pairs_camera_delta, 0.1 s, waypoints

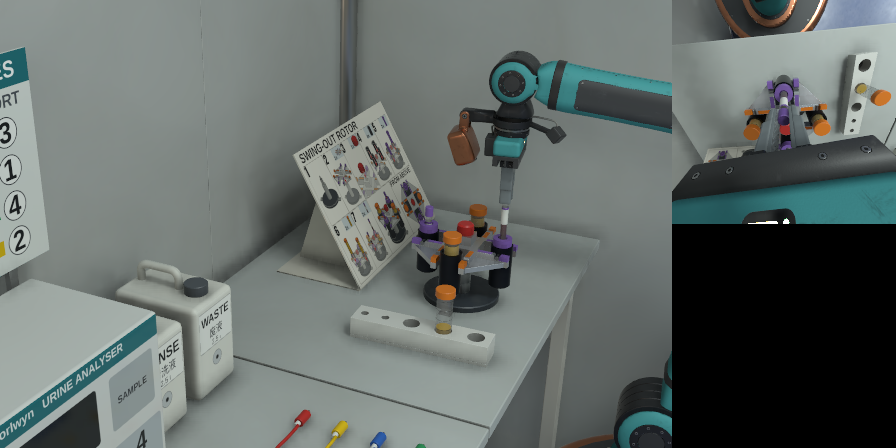R 318 -54 1790, -1 92 39, -31 37 -88, 15. Camera 1730, 1 -92 -40

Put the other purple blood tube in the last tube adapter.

position x=-1 y=+40 z=+17 rotation rx=+0.2 ry=-0.1 rz=+0.1 grip=-6
